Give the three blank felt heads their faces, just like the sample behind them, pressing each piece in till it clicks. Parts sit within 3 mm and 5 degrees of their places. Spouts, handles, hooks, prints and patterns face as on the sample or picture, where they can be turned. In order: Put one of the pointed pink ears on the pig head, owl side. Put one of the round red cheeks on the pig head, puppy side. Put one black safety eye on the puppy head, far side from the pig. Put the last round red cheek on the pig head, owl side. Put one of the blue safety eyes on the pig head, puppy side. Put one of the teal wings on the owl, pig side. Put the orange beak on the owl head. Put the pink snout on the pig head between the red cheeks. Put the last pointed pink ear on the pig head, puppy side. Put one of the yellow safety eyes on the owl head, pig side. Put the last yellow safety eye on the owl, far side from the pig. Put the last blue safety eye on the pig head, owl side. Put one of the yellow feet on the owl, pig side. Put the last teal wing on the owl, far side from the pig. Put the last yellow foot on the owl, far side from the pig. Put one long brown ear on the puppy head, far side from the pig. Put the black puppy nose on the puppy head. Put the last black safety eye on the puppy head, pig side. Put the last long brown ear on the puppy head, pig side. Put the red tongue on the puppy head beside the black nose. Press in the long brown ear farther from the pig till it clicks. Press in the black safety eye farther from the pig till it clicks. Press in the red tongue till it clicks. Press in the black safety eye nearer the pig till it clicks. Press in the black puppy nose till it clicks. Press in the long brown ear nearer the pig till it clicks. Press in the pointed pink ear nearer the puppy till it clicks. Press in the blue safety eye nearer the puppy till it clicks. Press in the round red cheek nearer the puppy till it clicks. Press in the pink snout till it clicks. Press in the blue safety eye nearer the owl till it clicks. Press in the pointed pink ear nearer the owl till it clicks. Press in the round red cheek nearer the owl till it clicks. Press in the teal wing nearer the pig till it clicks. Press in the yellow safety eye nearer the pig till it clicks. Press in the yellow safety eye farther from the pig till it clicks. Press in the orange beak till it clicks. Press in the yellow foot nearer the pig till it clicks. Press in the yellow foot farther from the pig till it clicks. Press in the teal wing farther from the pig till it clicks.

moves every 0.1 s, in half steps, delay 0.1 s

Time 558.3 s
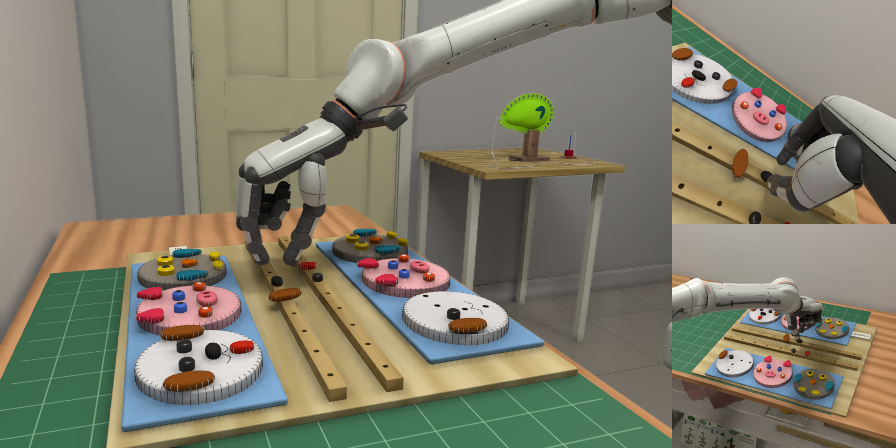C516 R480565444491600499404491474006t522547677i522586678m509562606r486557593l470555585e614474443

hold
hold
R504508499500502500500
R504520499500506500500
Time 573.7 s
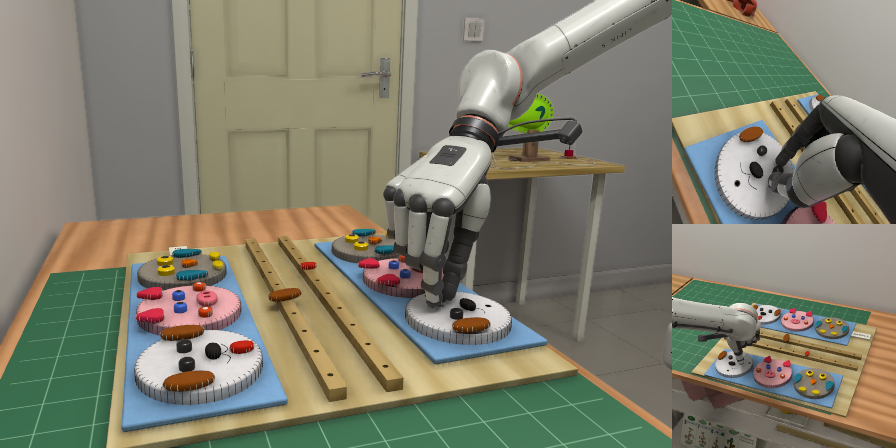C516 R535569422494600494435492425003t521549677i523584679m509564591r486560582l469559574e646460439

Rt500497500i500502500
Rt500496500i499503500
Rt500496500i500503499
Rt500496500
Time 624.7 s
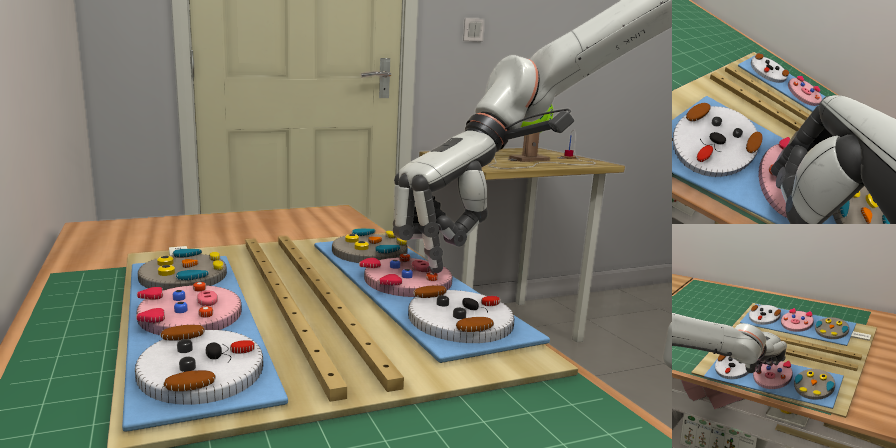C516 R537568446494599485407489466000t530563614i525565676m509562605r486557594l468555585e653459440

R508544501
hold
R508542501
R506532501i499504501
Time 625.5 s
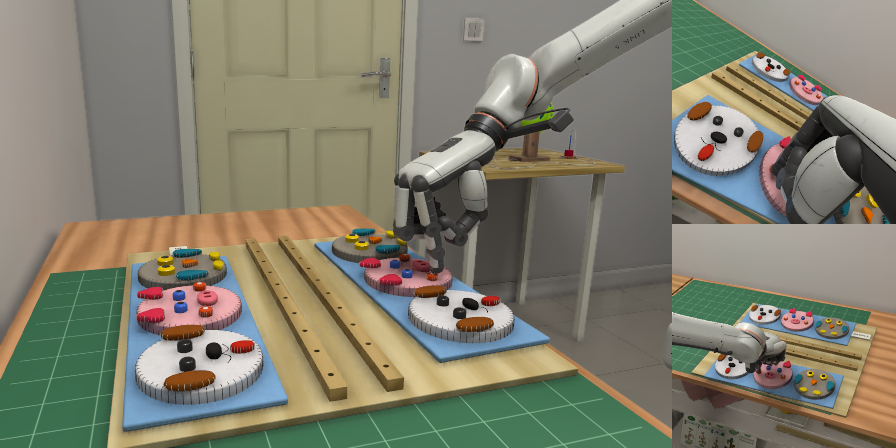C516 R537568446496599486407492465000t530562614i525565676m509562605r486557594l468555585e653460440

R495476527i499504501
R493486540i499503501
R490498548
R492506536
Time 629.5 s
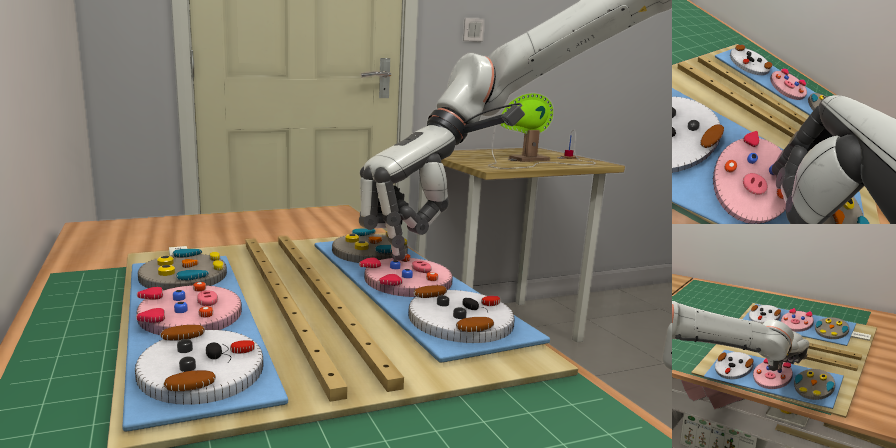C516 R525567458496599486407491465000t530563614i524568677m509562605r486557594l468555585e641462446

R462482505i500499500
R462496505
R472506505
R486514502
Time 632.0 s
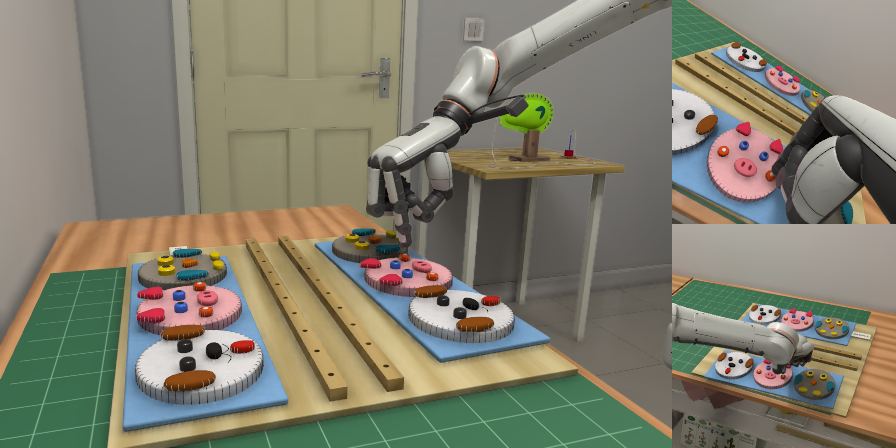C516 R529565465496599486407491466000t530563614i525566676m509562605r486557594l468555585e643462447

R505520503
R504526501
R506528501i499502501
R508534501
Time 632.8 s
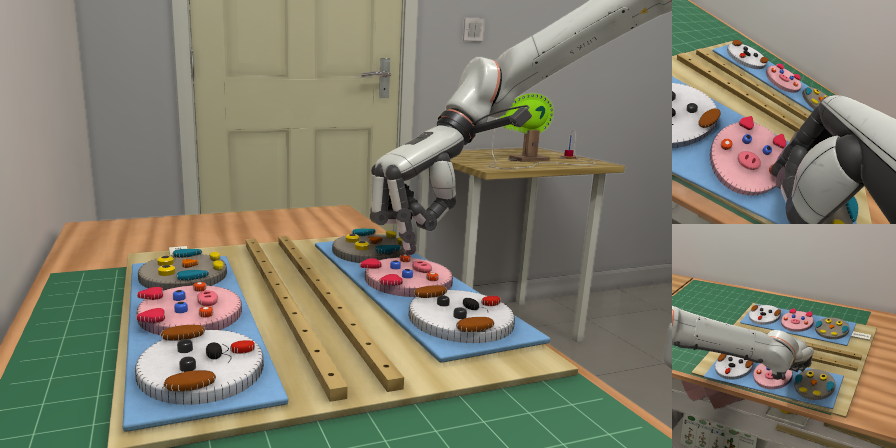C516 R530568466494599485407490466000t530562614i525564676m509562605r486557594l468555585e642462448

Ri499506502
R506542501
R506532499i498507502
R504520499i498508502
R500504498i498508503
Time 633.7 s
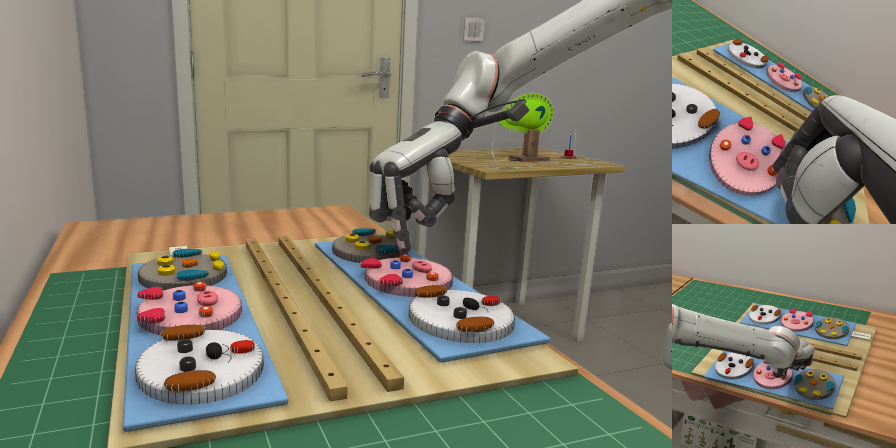C516 R529566467497599486407492465000t530563614i524573678m509562605r486557594l468555585e642462448

R474498547i501495499
R480506536
R491512520
R497516507
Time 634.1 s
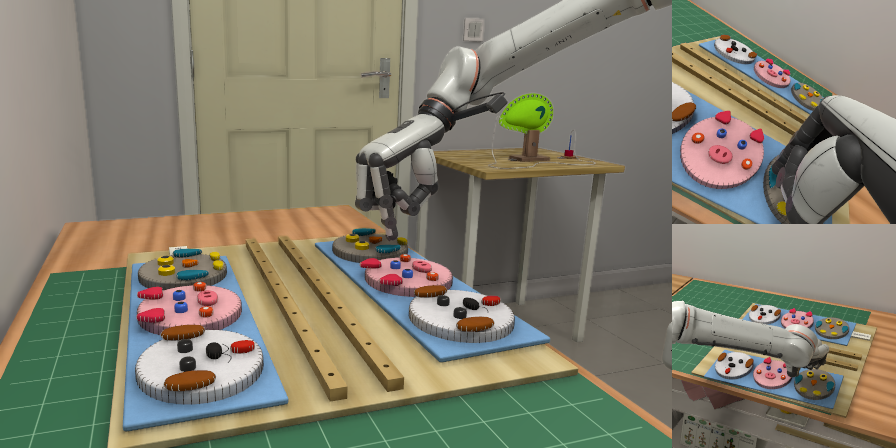C516 R524565476497599486407492465000t530563614i525568677m509562605r486557594l468555585e636465452

R502520502
R504524499
R508530501i500498499
R510538500i500498499
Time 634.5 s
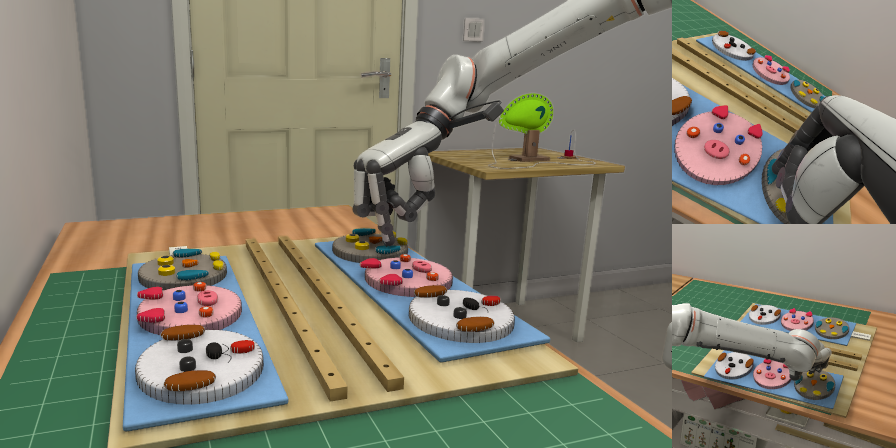C516 R523568477496599486407491466000t530563614i525567677m509562605r486557594l468555585e634465454

R511544502
R511546502i500499500
Ri500500501
Ri500499500
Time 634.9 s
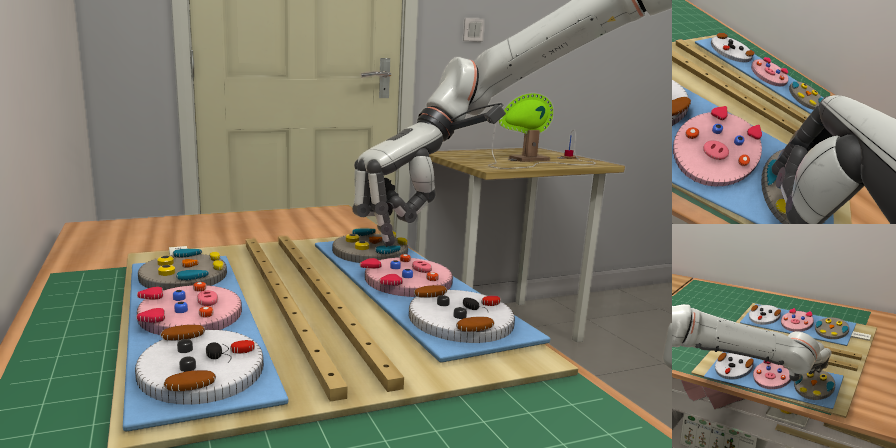C516 R523568477494599485407489466000t530563614i525567676m509562605r486557594l468555585e634465454

Ri499502501
R510542500
R508534501i499503501
R506522499i499503501
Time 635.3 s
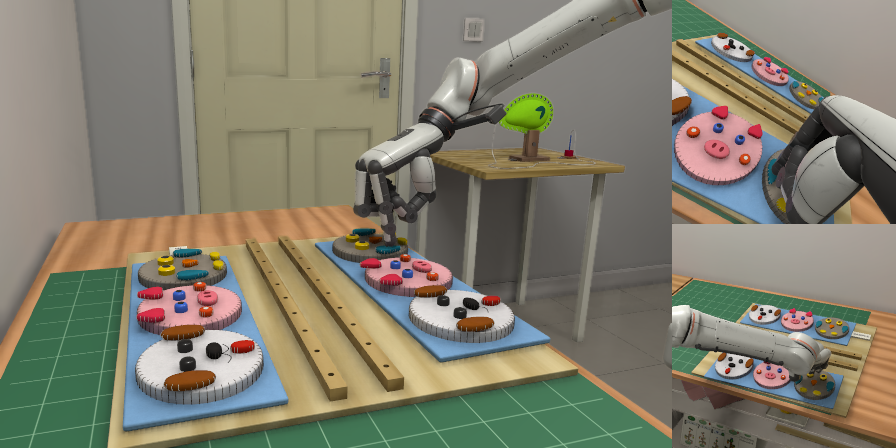C516 R523568477494599485407489466000t530563614i525567676m509562605r486557594l468555585e635465454

R502508500
R498494500
R489484504
R477476508
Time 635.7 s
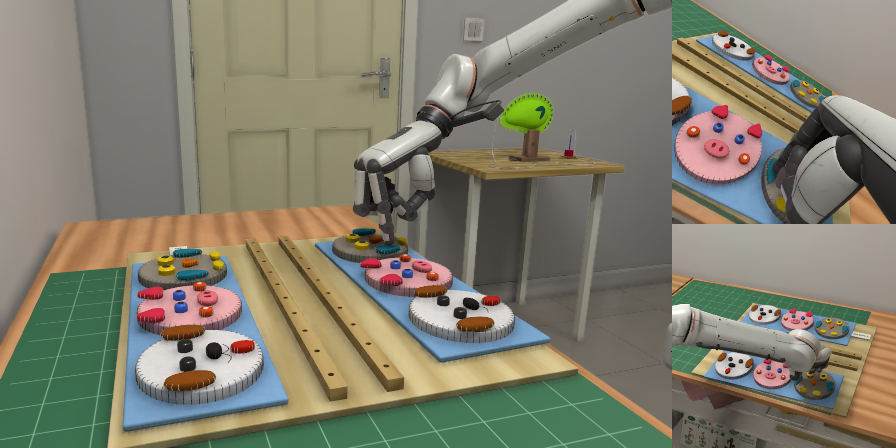C516 R522567478496599486407492465000t530563614i524569677m509562605r486557594l468555585e634466454

R464484514i500499500
R456496518
R468506514
R483510507
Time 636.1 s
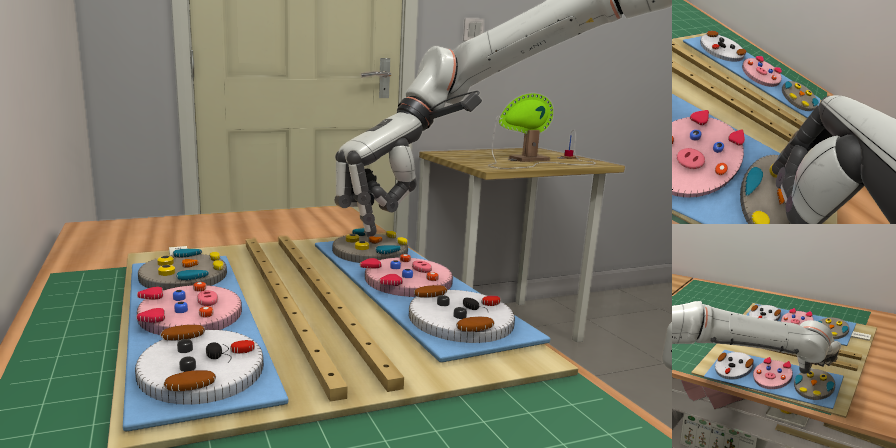C516 R514565481497599486407492465000t530563614i524568677m509562605r486557594l468555585e628469457

R494514503
R502520500
R506524499
R508530501i500499500
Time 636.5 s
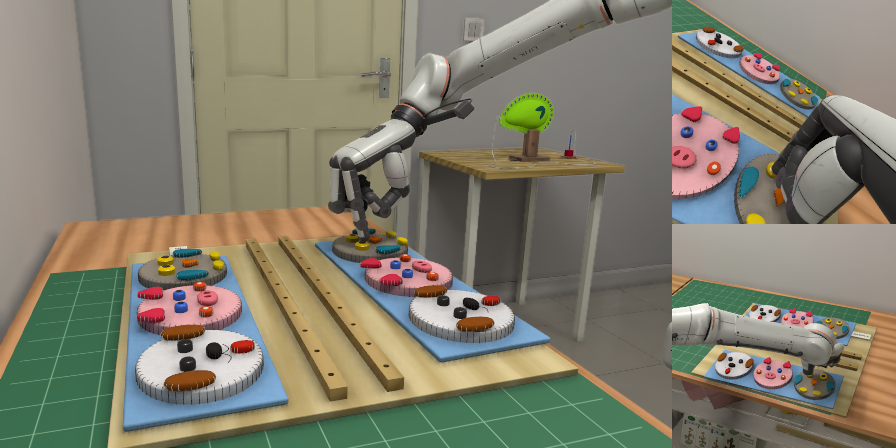C516 R513568481496599486407491465000t530563614i524568677m509562605r486557594l468555585e627470458

R510538500
R510544500i500501500
R510544500
Ri500503501
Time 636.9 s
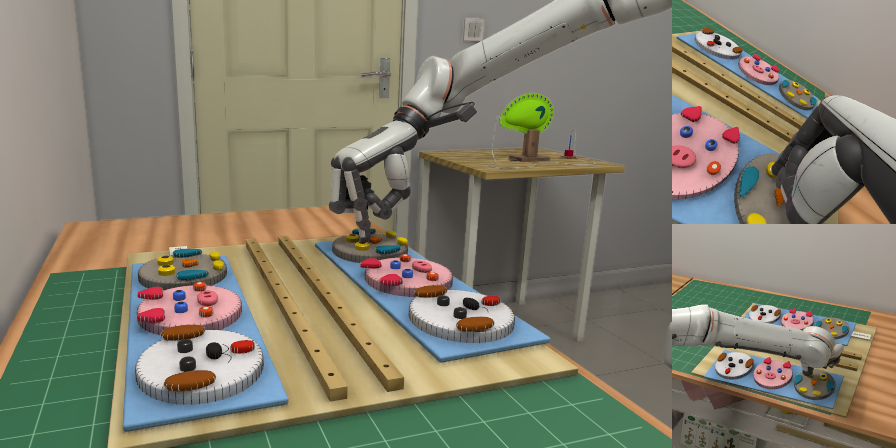C516 R513568482494599485407489466000t530562614i525566676m509562605r486557594l468555585e627470458

Ri500501501
hold
R508542499i499503501
R508532499
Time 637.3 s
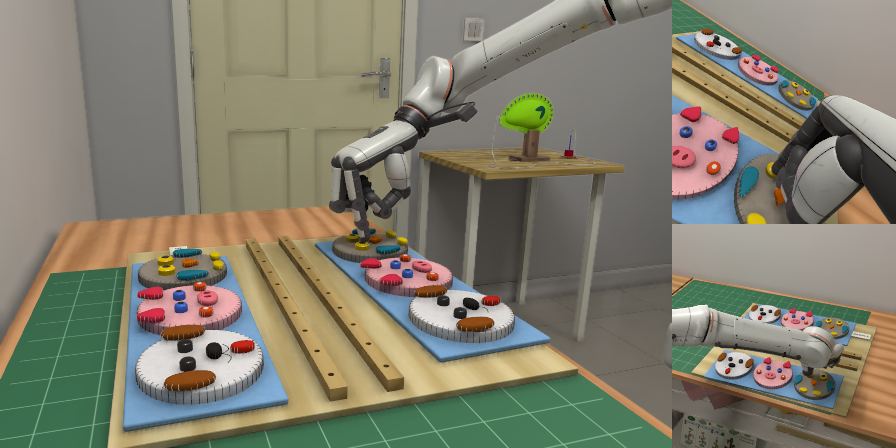C516 R513568482494599485407489466000t530563614i525567677m509562605r486557594l468555585e627470458

R506520497i499501500
R502502498i499502500
R498486500
R492480522i499503501
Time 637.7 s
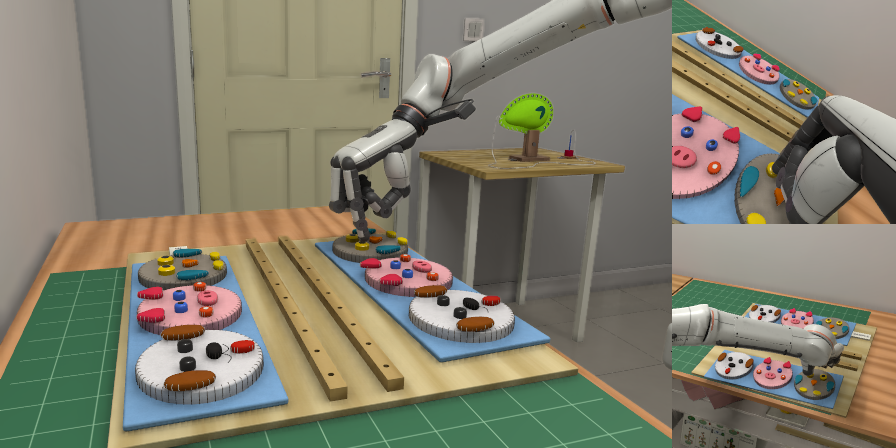C516 R513567482496599486407491465000t530563614i524569677m509562605r486557594l468555585e627470458

R485484543i500499500
R484496547
R488504539
R496510521
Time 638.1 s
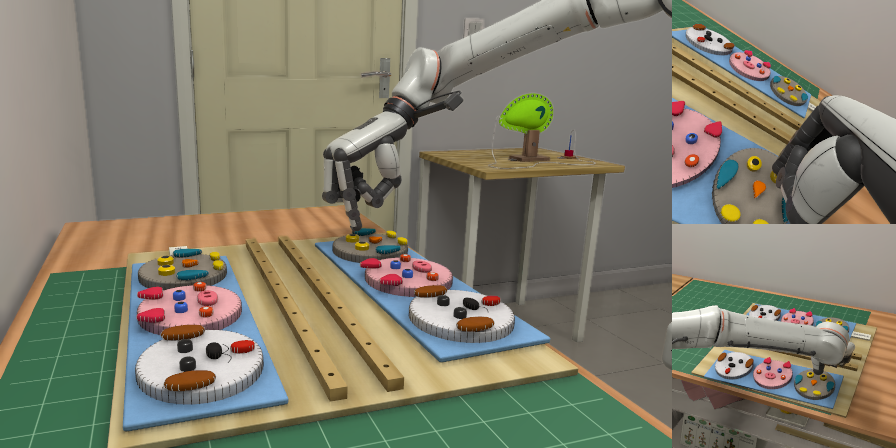C516 R510565490497599486407492465000t530563614i524569677m509562605r486557594l468555585e624472461

R501518508
R504524501
R506528501i500501500
R508536501i500501500
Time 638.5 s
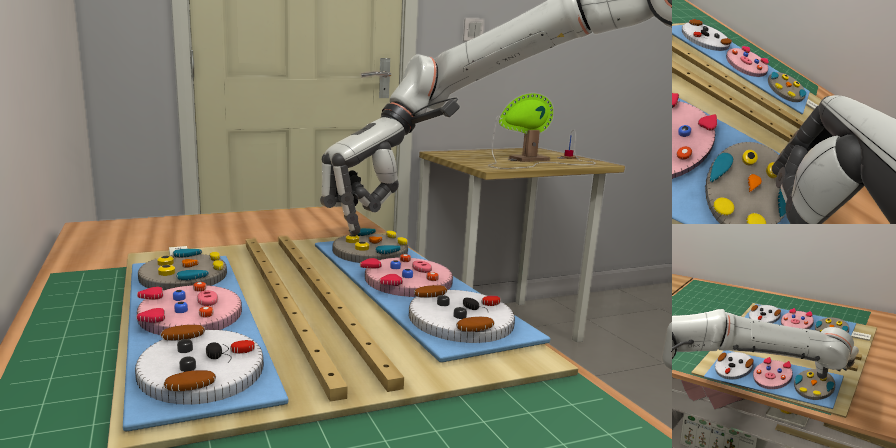C516 R509568492495599486407491465000t530563614i525567676m509562605r486557594l468555585e622474463

R510544500
R510546500i499504502
Ri499505502
Ri499504502
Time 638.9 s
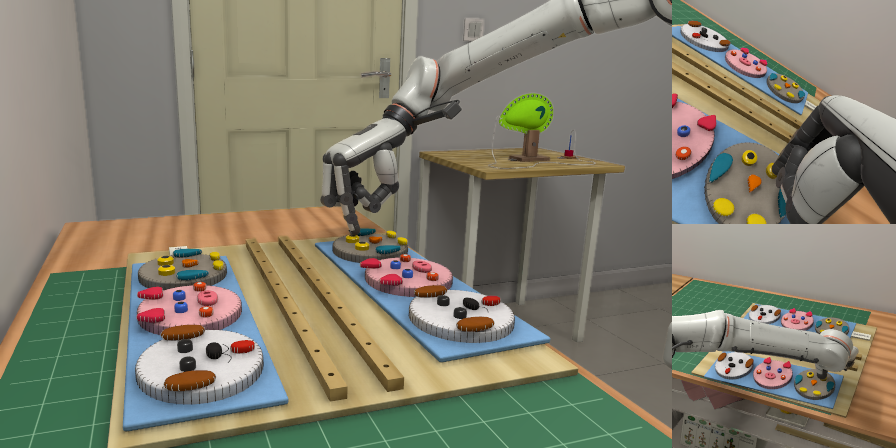C516 R509568492494599485407489466000t530563614i525567676m509562605r486557594l468555585e622474464

Ri500501500
R508544501i499500500
R506532499i500502500
R504518499i500501500
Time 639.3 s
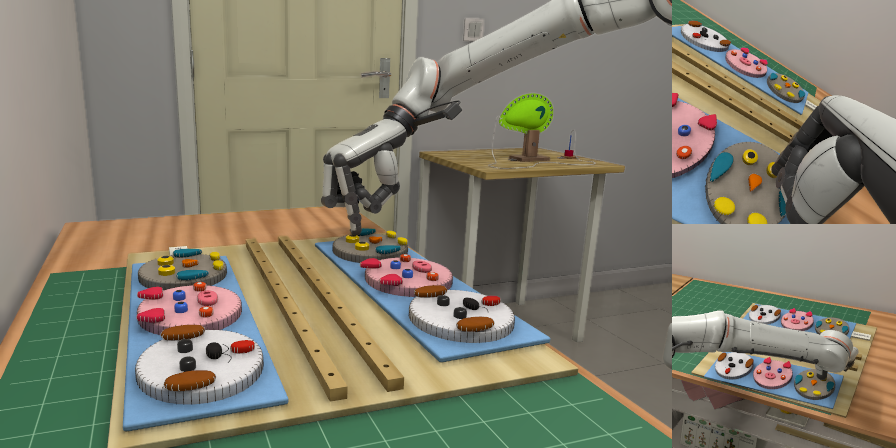C516 R510568492494599485407489466000t530562614i525566676m509562605r486557594l468555585e622474464

R502500498i499503501
R504484497
R523478492
R544482486i500501500
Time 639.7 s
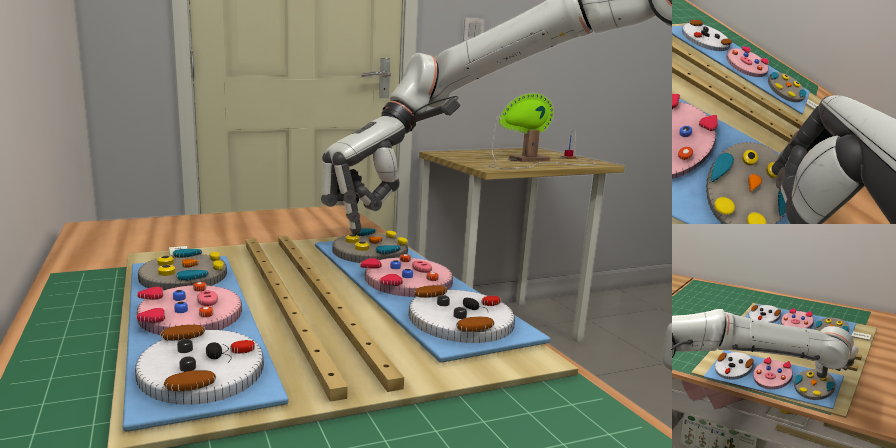C516 R510566492496599486407492465000t530563614i524568677m509562605r486557594l468555585e622474463

R547494488
R535504490
R519514495
R508520497i500502501
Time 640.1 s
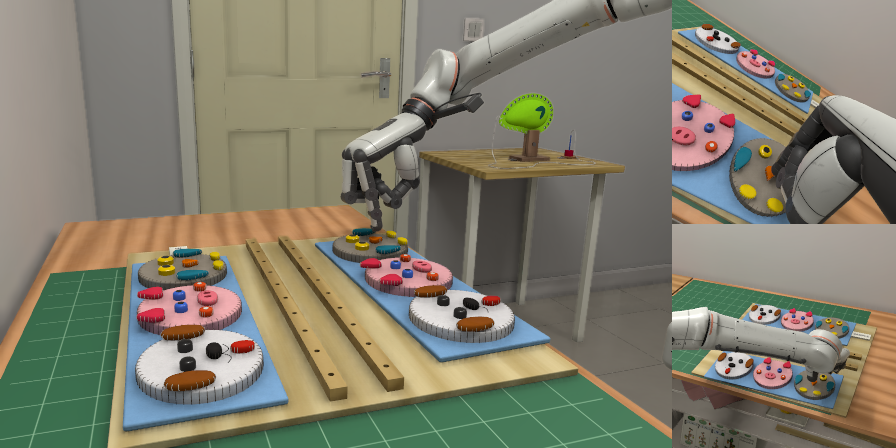C516 R519566489496599486407491466000t530562614i525565676m509562605r486557594l468555585e629469460

R504526499
R504528501
R509536503i499504501
R508542501
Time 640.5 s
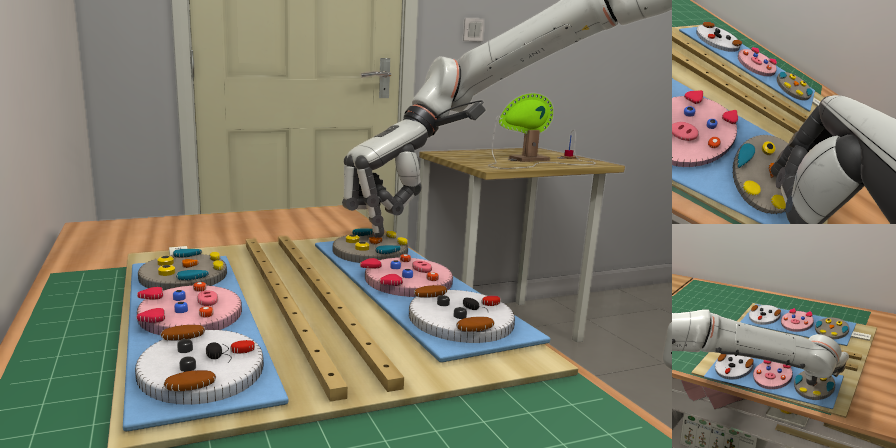C516 R519568489495599486407490466000t530562614i525565676m509562605r486557594l468555585e629469460

R508544501
hold
hold
R506532499i499505502
R504520499i498506502
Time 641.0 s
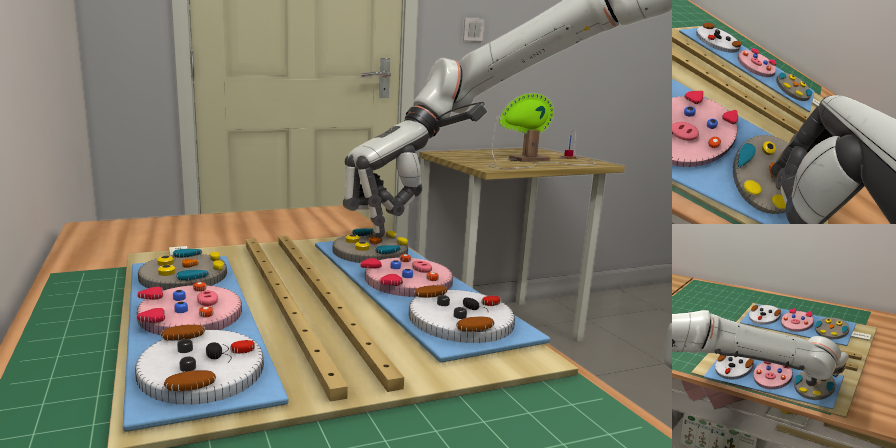C516 R519568489494599485407490466000t530562614i525564675m509562605r486557594l468555585e629469460

R502504498i498506502
R502490498i498507502
R513482496
R528478495i499502500
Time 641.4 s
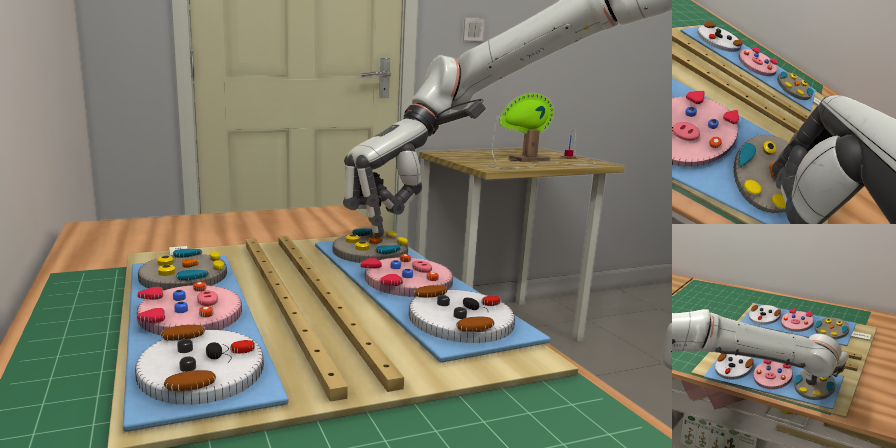C516 R520567489497599486407492465000t530563614i524570677m509562605r486557594l468555585e630469459

R546484494i500499500
R554494493
R539504493i500501500
R522512496
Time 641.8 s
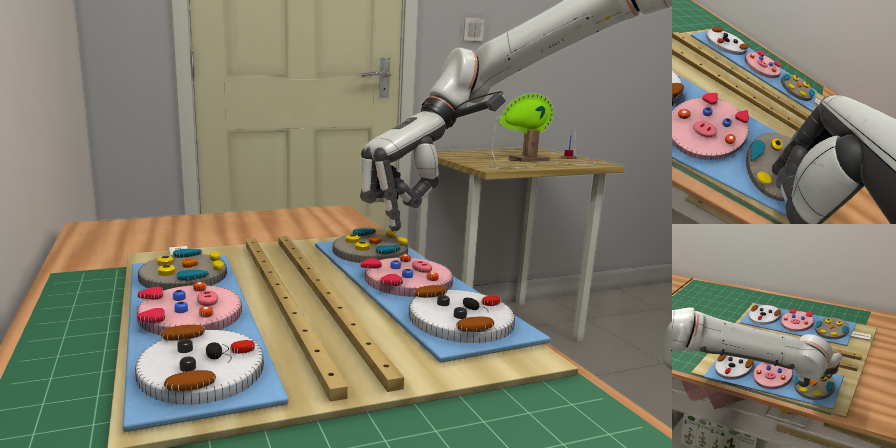C516 R529565488496599486406491466000t530563614i524568677m509562605r486557594l468555585e637465456

R510518498
R504522499i500499500
R504526501i500498500
R507530503
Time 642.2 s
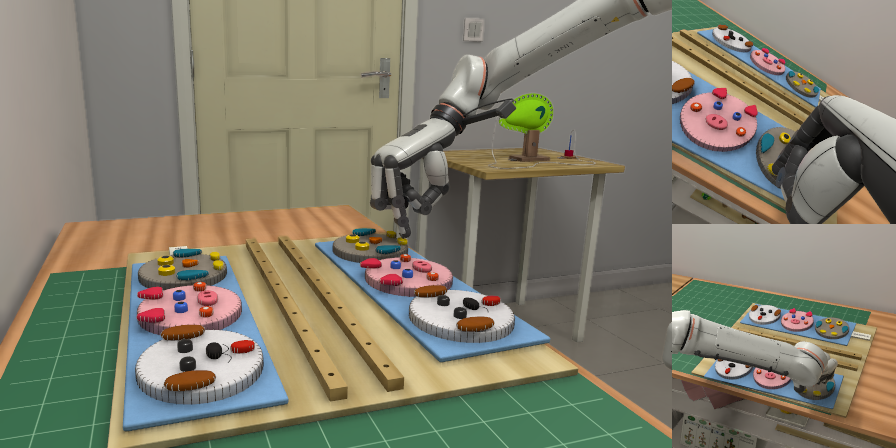C516 R531568487496599486407491466000t530563614i525566676m509562605r486557594l468555585e637465456

R509536503i500503501
R509542503
R509544503
Ri499503501
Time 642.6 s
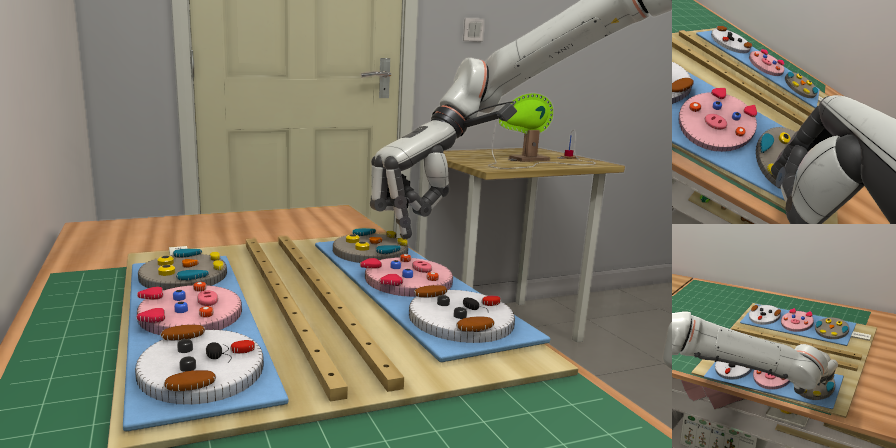C516 R531568488494599485407490466000t530563614i525565676m509562605r486557594l468555585e637465457

R510544500
Ri499504501
R508542501i499504501
R506534501i499506502
R504522499i498506502
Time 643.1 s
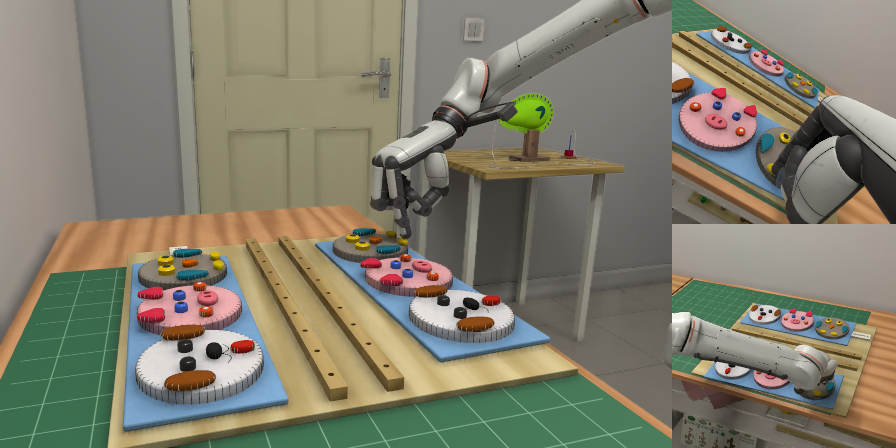C516 R531568487494599485407490466000t530563614i525566676m509562605r486557594l468555585e637465456

R502508500i498507502
R498492500i499505501
R492482512i499505501
R488478524i499500500
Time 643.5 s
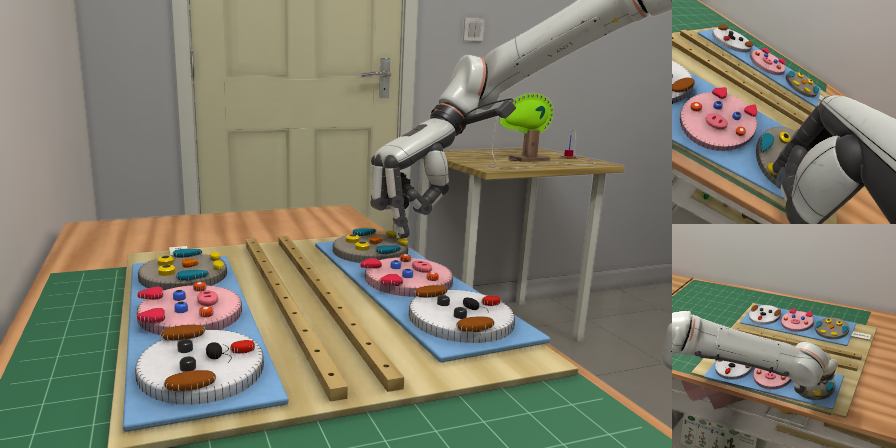C516 R530566489496599486407492465000t530563614i524571677m509562605r486557594l468555585e637466456

R488486539i500497500
R486496545
R490506534
R495514517
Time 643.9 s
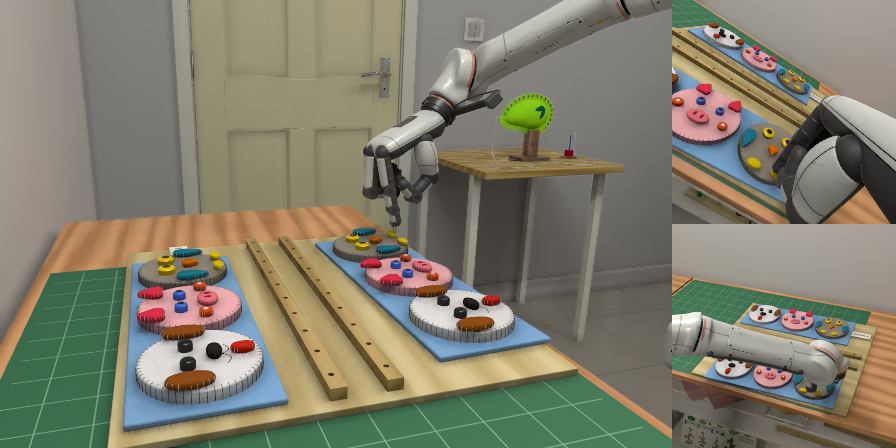C516 R527565497497599486407492465000t530563614i524569677m509562605r486557594l468555585e633468461

R499516504i500499500
R502520500
R504522499
R508530501
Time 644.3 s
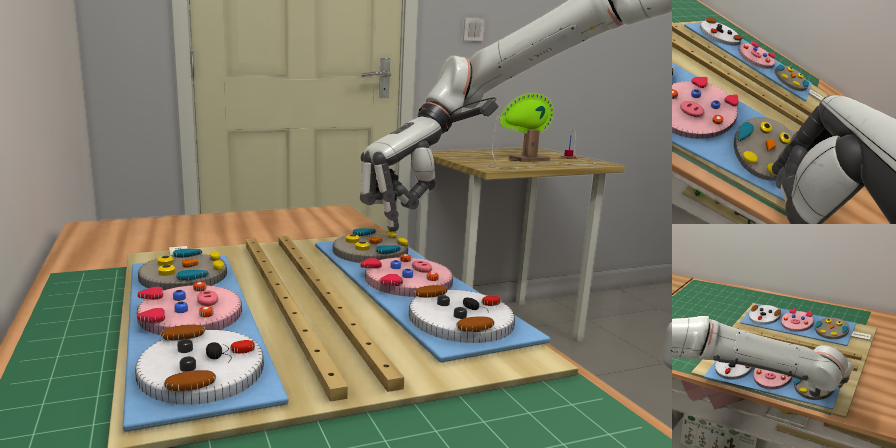C516 R527568498496599485407491466000t530563614i525567677m509562605r486557594l468555585e631469462

R509538503
R510544500
R510544500
Ri500502501
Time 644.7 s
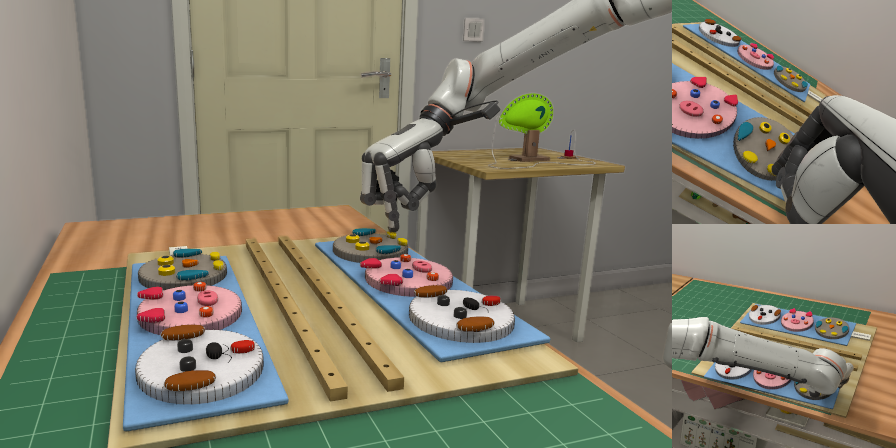C516 R527568498494599485407489466000t530563614i525567676m509562605r486557594l468555585e632469463

Ri500502501
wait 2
R506534499i499502501
R504520499
R502506498
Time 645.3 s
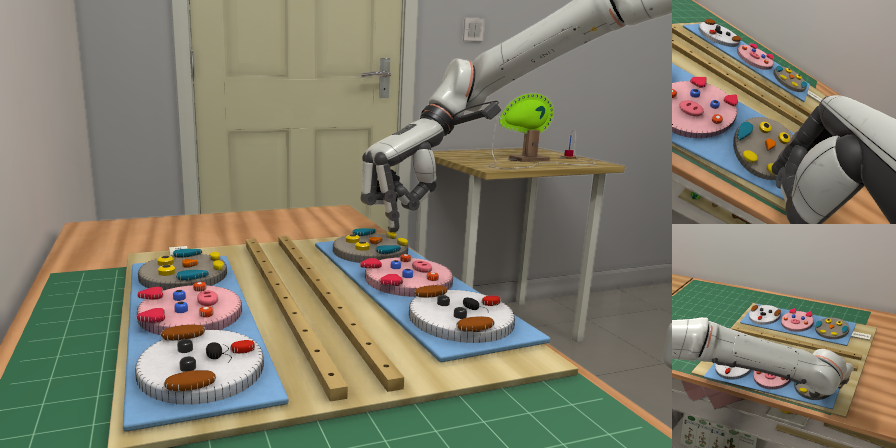C516 R527568498494599485407489466000t530563614i525568677m509562605r486557594l468555585e632469463

R498492498
R484482503i500499500
R469478507i500499500
R453486512
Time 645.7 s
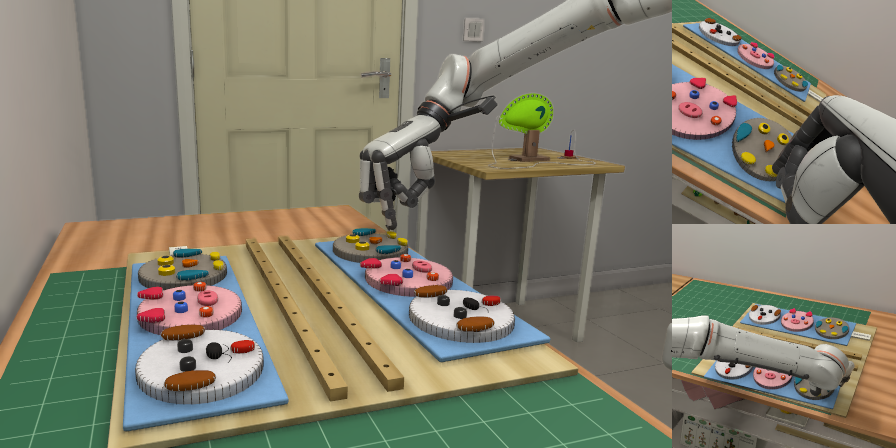C516 R525565499496599486407492465000t530563614i524569677m509562605r486557594l468555585e630470463

R447496513
R461506509
R480510503
R494516501
